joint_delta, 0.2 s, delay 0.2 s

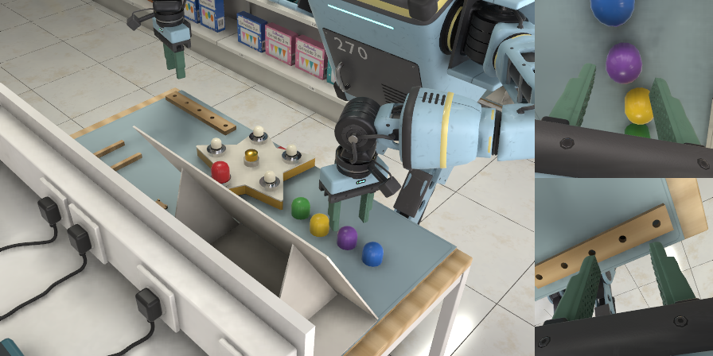R joints 147 83 -119 128 -86 88 57, 369 -385 120, 1 1 -100, -23 -97 -1, 47. L joints 120 51 -101 116 89 -82 -48, 452 229 71, 0 0 -100, 92 -39 1, 51. Torso joints 416. Base. Camera 1117 694 809, -55 -56 -62, -71 71 -1

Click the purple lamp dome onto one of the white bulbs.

R498497499500499500502500 L489500496498489508500500 B500500500
